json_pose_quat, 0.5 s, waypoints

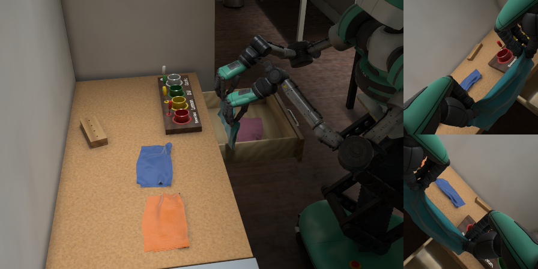R 579 -147 932, 21 0 -98, 95 25 21, 0, tips 16 37 126, 22 52 126, 3 51 126, -13 47 122, -27 49 109. L 580 19 934, 20 0 -98, -95 24 -20, 0, tips 15 -38 125, 18 -51 125, 3 -49 125, -12 -47 121, -27 -49 110. Base. Camera 844 1308 1763, -10 -82 -56, -99 13 -1
{"right": {"position": [0.579, -0.147, 0.932], "rotation": [0.085, 0.609, 0.786, 0.066], "gripper": 0.000, "thumb": [0.016, 0.037, 0.126], "index": [0.022, 0.052, 0.126], "middle": [0.003, 0.051, 0.126], "ring": [-0.013, 0.047, 0.122], "little": [-0.027, 0.049, 0.109]}, "left": {"position": [0.580, 0.019, 0.934], "rotation": [0.082, -0.613, 0.784, -0.061], "gripper": 0.000, "thumb": [0.015, -0.038, 0.125], "index": [0.018, -0.051, 0.125], "middle": [0.003, -0.049, 0.125], "ring": [-0.012, -0.047, 0.121], "little": [-0.027, -0.049, 0.110]}, "base": [0.000, 0.000, 0.000]}

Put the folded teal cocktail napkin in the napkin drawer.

{"right": {"position": [0.579, -0.148, 0.932], "rotation": [0.085, 0.609, 0.786, 0.067], "thumb": [0.018, 0.063, 0.116], "index": [0.019, 0.037, 0.120], "middle": [0.004, 0.043, 0.122]}, "left": {"position": [0.580, 0.018, 0.934], "rotation": [0.083, -0.613, 0.784, -0.061], "thumb": [0.017, -0.059, 0.116], "index": [0.019, -0.036, 0.119], "middle": [0.004, -0.043, 0.122], "little": [-0.027, -0.050, 0.110]}, "base": [-0.006, -0.122, -0.001]}
